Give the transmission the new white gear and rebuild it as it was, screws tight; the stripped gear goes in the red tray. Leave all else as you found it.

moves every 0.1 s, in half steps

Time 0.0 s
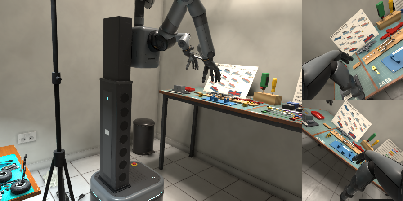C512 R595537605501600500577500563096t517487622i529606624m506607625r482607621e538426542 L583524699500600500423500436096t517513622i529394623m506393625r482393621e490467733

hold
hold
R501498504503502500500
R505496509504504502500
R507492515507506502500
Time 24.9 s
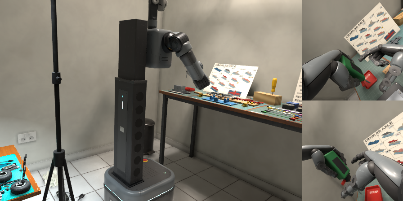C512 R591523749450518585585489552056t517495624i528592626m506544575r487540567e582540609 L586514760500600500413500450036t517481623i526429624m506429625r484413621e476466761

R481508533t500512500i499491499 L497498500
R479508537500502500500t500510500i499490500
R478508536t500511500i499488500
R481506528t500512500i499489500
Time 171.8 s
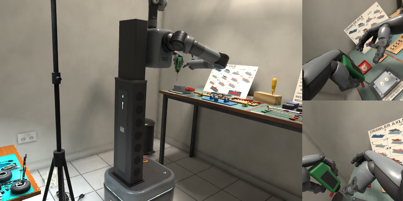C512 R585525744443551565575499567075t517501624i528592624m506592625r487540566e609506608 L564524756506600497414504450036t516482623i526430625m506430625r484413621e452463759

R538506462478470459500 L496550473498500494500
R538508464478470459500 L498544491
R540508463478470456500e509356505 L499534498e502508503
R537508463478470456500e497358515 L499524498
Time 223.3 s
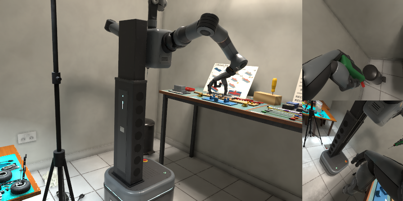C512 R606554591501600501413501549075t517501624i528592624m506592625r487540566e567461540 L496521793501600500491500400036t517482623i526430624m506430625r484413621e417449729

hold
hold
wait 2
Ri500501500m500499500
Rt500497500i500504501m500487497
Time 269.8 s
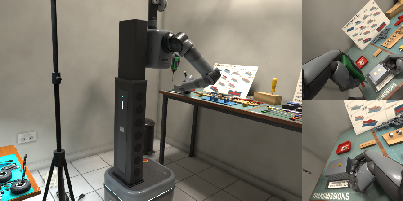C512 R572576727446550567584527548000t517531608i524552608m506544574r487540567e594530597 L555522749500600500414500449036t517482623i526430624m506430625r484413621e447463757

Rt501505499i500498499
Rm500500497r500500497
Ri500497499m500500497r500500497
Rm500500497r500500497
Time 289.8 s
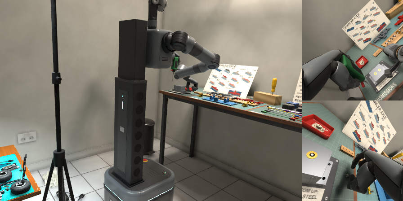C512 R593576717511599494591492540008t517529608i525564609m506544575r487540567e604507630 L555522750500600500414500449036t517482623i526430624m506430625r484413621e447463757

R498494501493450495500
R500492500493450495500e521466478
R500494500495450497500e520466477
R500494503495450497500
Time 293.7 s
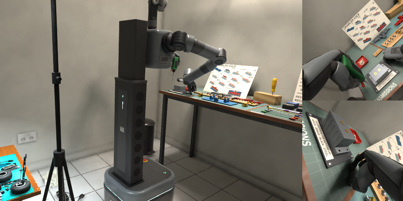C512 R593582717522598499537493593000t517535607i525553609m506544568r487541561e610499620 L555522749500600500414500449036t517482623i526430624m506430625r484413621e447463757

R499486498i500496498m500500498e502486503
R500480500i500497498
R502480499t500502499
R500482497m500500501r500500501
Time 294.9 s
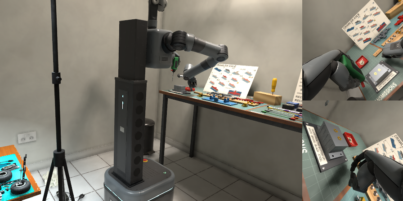C512 R593574717521598499537493593000t517535607i525553609m506544568r487542560e612493619 L555522750500600500414500449036t517482623i526430624m506430625r484413621e447463757

R496418501500502510500e511446488
R491414502502504522500e511448476
R484420503505504532500e509452470
R481426502506506539500e506458469
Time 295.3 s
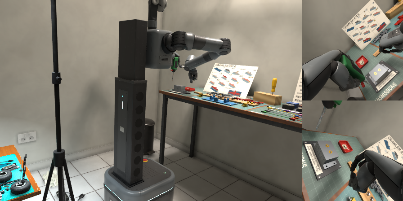C512 R590555718507600501540496592000t517535607i525553609m506544568r487542560e614482615 L555522750500600500414500449036t517482623i526430624m506430625r484413621e447464756

R480432503507506543500
R480438503508506545500
R478442502507506543500
R480440503507506543500
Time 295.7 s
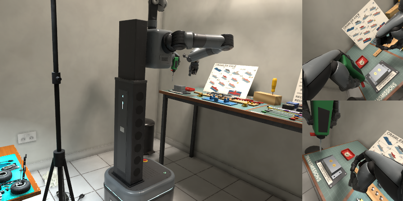C512 R585541719475597507544504590000t517535607i525553609m506544568r487542560e614476608 L555522749500600500414500449036t517482623i526430624m506430625r484413621e447463757

R480440503508506545500
R478442502508506545500
R478442502507506543500
R477442503505506545500e499484483
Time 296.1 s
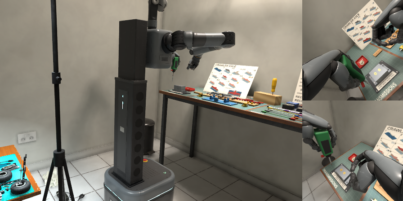C512 R579528720446583515545514588000t517535607i525553609m506544568r487542560e614473603 L555522749500600500414500449036t517482623i526430624m506430625r484413621e447463757

R477444503505506545500e499488483
R478444505507506543500e499496486
R478446502507506543500e499504486
R481454502506506536500
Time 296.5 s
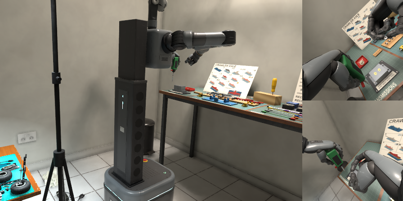C512 R574517721426564521544522587000t517535607i525553609m506544568r487542560e614472600 L555522749500600500414500449036t517482623i526430624m506430625r484413621e447463757

R486466501504504527500
R490482500503502516500
R497494500t501501500i500497498m500500501r500499501
hold
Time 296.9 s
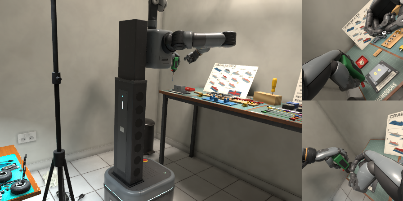C512 R571510722417549525542527587000t517535607i525553609m506544568r487541560e614473598 L555522749500600500414500449036t517482623i526430624m506430625r484413621e447463757

hold
R500504503499510498500
R502508506499520498500
R502510509500530500500
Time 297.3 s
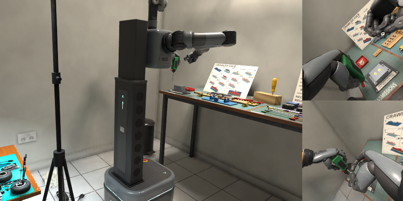C512 R572511723418550528546527584000t517534607i524553609m506544569r487541561e614472598 L555522749500600500414500449036t517482623i526430624m506430625r484413621e447463757

R500510510500536500500
R499512511501540502500
R501512514501542502500
R503512516503544500500t501503499i500497498m500500499
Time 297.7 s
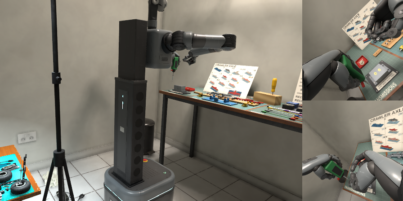C512 R573514725428550548566528569000t517534607i524553609m506544569r487541561e614480597 L555522749500600500414500449036t517482623i526430624m506430625r484413621e447463757

R503512516502544499500i500496498r500501499
R501512517500544500500t501504499m500500498
R501510517501544502500m500500498r500501498
R500510513503538500500i500496497m500500498
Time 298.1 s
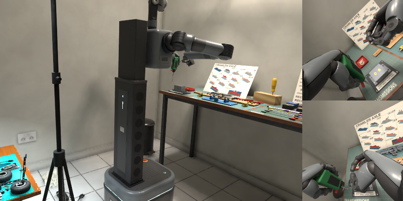C512 R574517730450550571587528542000t517535608i524553609m506544567r487542560e613493604 L555522749500600500414500449036t517482623i526430624m506430625r484413621e447463757

R500508510502530499500r500500498e488548536
R499504506500518500500m500500499e489538522
hold
hold
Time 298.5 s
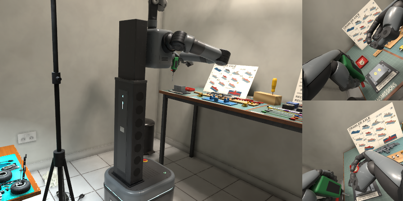C512 R574518732461550577592527529000t517535608i524553609m506544566r487542558e611500609 L555522750500600500414500449036t517482623i526430624m506430625r484413621e447463757

hold
R502522496500496500500e493524488
R504546489500492500500e486546470
R507570484503488500500
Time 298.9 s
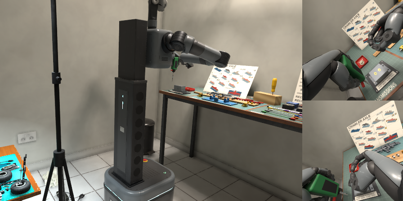C512 R574523731459550576591528531000t517535608i524553609m506544566r487542558e610505606 L555522750500600500414500449036t517482623i526430624m506430625r484413621e447463757

R508584481503486500500
R508594478501486502500
R508594478502486503500e482528455
R507594479504486502500e483526463
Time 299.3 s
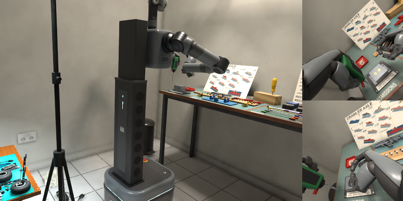C512 R576542727450548572587528541000t517535608i524553609m506544566r487542558e606513596 L555522749500600500414500449036t517482623i526430624m506430625r484413621e447463757

R505588483503486500500
R502574490501490502500
R500558497501494502500
R496546501
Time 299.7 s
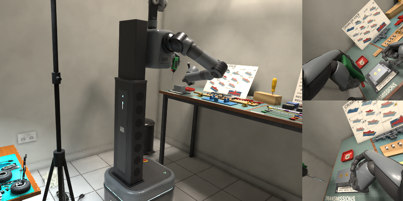C512 R576558724445547569583528548000t517535608i524553609m506544566r487542558e602519592 L555522749500600500414500449036t517482623i526430624m506430625r484413621e447463757

R495536504
R497528505
R495524504
R495524504
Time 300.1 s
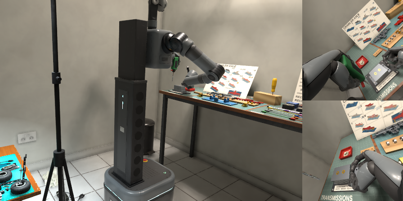C512 R575565725444547569583528548000t517535608i524553609m506544566r487542558e598524593 L555522750500600500414500449036t517482623i526430624m506430625r484413621e447463757

R495526504e492510509
R495524507e492510509
R495524507
R495526504
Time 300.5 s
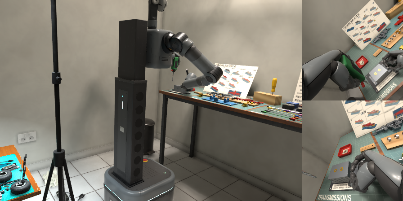C512 R574570726444547569583528548000t517535608i524553609m506544566r487542558e596527595 L555522749500600500414500449036t517482623i526430624m506430625r484413621e447463757

R495522504
R497514502
hold
hold
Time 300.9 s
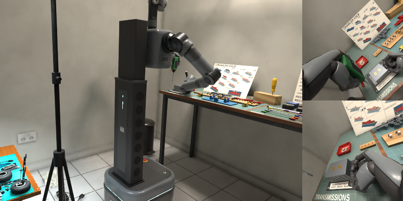C512 R574574727444547569583528548000t517535608i524553609m506544566r487542558e594529596 L555522749500600500414500449036t517482623i526430624m506430625r484413621e447463757

hold
R502502499
R503504500499500498500
R501504502
R500504503
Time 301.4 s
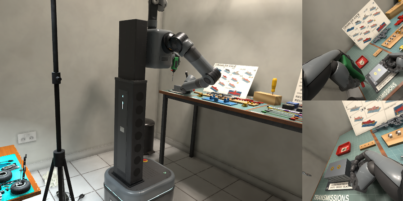C512 R574575727445548568583528548000t517535608i524553609m506544566r487542558e594529596 L555522749500600500414500449036t517482623i526430624m506430625r484413621e447463757

R500502500502500499500
hold
hold
hold
hold
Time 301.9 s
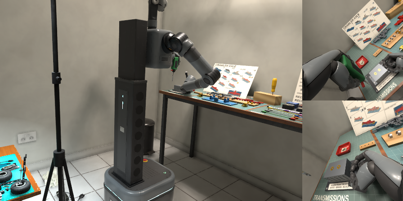C512 R574575727445548569583527548000t517535608i524553609m506544566r487542558e594530596 L555522749500600500414500449036t517482623i526430624m506430625r484413621e447463757

R497502500
hold
hold
R500500500
R500502500
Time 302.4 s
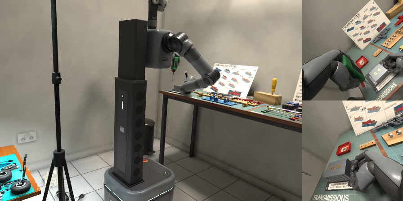C512 R574576727445548569583527548000t517535608i524553609m506544566r487542558e593530596 L555522749500600500414500449036t517482623i526430624m506430625r484413621e447463757

hold
hold
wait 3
R500502500
hold
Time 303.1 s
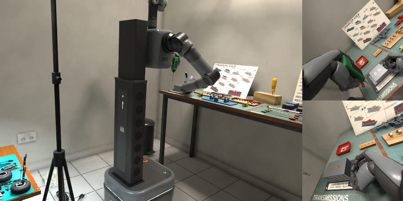C512 R574576728445548569583527548000t517535608i524553609m506544566r487542558e593531596 L555522749500600500414500449036t517482623i526430624m506430625r484413621e447463757

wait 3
R500500497
hold
hold
Rt500504499i500496498
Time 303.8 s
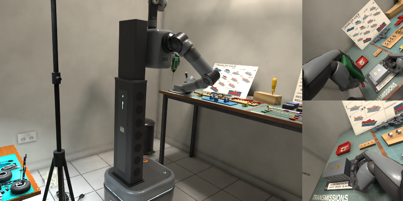C512 R574576727445547569583527548000t517535608i524553609m506544566r487542558e593531596 L555522749500600500414500449036t517482623i526430624m506430625r484413621e447463757

hold
hold
hold
R500500500
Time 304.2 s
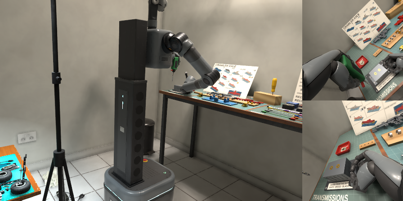C512 R574576727445548569583527548000t516535608i524553609m506544566r487542558e593531596 L555522749500600500414500449036t517482623i526430624m506430625r484413621e447463757

R500502500
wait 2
R499500498
hold
Rt501503498
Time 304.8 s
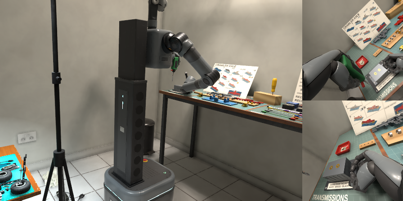C512 R574577727445547569583527548000t516535608i524553609m506544566r487542558e593531596 L555522749500600500414500449036t517482623i526430624m506430625r484413621e447463757

Rt501502499i500497498
Rt500501500i500499500
Rt500499500i500501500
Ri500502500
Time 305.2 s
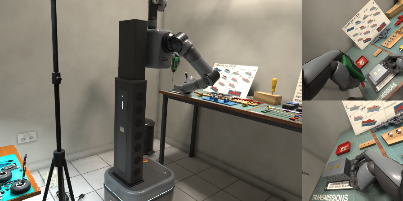C512 R574577727445548569583527548000t516535608i525554610m506544566r487542558e593531596 L555522749500600500414500449036t517482623i526430624m506430625r484413621e447463757

Rt500498500i500502500
Rt500497500i500503500
Rt500494500i501507500m500500501r500500501
Rt501496500i501507500m500499505r500499505
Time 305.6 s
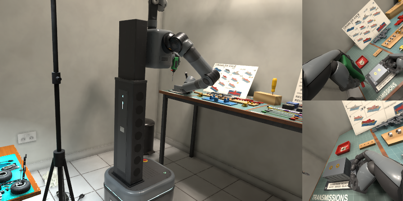C512 R574577727445548569583527548003t516531608i525558609m506544566r487542558e593531596 L555522749500600500414500449036t517482623i526430624m506430625r484413621e447463757

Rt501498500m500500506r500499505
Ri500503499m500500506r500500503
Rt500501500i500501499m500500504r500500503
Rm500500503r500500504
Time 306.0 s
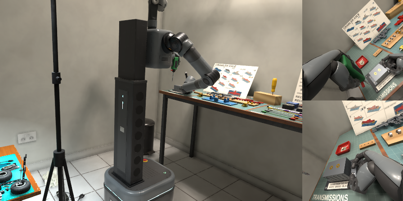C512 R574576727445548569583527548007t517530608i525563609m506544573r487541563e593531596 L555522749500600500414500449036t517482623i526430624m506430625r484413621e447463757

Ri500499500r500500504
Rr500500505
Rr500500504
hold
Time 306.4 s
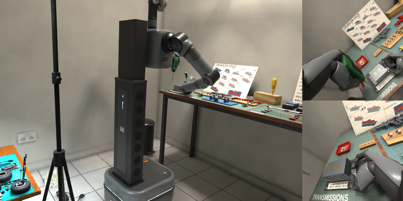C512 R574576727445548569583527548006t517530608i525562609m506544574r487540568e593531596 L555522749500600500414500449036t517482623i526430624m506430625r484413621e447463757

R502502499r500501502
R503500498
hold
R503498495
R505496491r500500499
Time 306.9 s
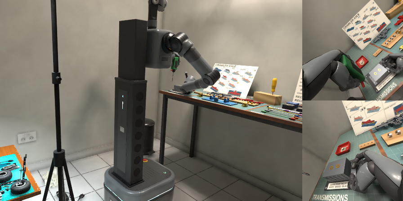C512 R574576727445548569583527548006t517530608i525562609m506544574r487540569e593530595 L555522749500600500414500449036t517482623i526430624m506430625r484413621e447463757

R507494489r500500499
R508492488r500500498
R508492488
hold
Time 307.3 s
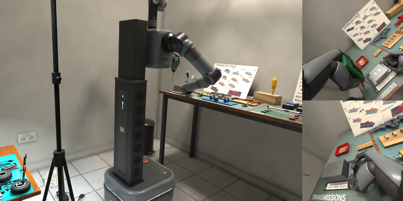C512 R576575725445548569583527548006t517530608i525562609m506544574r487540568e594529593 L555522749500600500414500449036t517482623i526430624m506430625r484413621e447463757

Rr500500499
hold
hold
R504496492 L517498479
R506494485 L535500457500500497500
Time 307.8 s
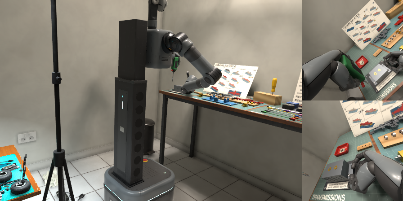C512 R576574724445548569583527548006t517530608i525562609m506544574r487540567e594528592 L556522748500600500414500449036t517482623i526430624m506430625r484413621e449463757

R509492483 L554498433501500494500
R509492483 L566498422501500494500
R507492484e510484487 L566514419499502493500
R507494484 L558530428499502493500
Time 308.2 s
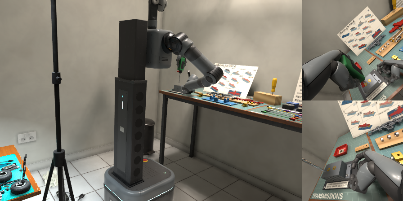C512 R578573721445547569583527548006t517530608i525562609m506544574r487540567e595526588 L567523735503600500414503449036t517482623i526430624m506430625r484413621e466468762

L535538457
L510538484500500497500
R497498500 L497538500
L496534501
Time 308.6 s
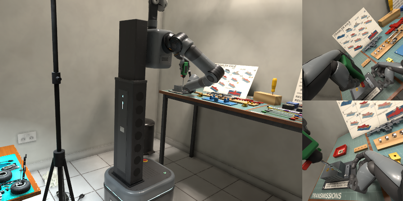C512 R579572719445547569583527548006t517530608i525562609m506544574r487540567e596525587 L573533727506600500414505450036t517482623i526430624m506430625r484413621e473474762

L498520501
hold
hold
hold
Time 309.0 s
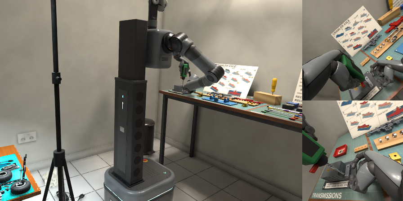C512 R579572719445547569583527548006t517530608i525562609m506544574r487540567e596525587 L573536727506600500414506450036t517482623i526430624m506430625r484413621e473475762

hold
hold
L499500498
L499502498
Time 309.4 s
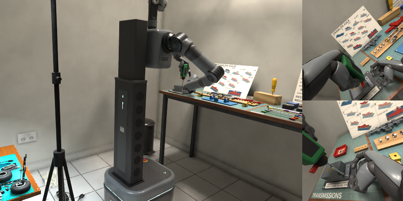C512 R579572719445547569583527548006t517530608i525562609m506544574r487540567e596525587 L573536727506600500414506450036t517482623i526430624m506430625r484413621e473475762

L499502498
L500502500
L500502500
L500502500
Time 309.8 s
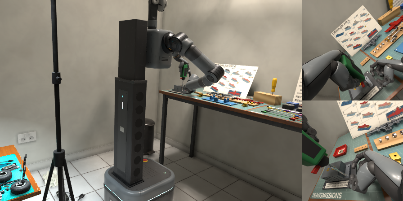C512 R579572719445547569583527548006t517530608i525562609m506544574r487540567e596525587 L573537728506600500414506450036t517482623i526430624m506430625r484413621e474475762

L499502498
L499504498
hold
hold
L502500499
